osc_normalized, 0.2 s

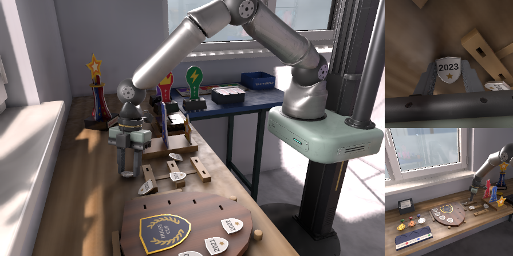R 682 78 19, 15 19 -97, -79 61 0, 39. Camera 717 773 444, -28 -87 -40, -95 31 -1

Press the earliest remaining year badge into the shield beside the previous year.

[-0.004, -0.002, 0.030, 0.000, 0.000, 0.000, 1.00]
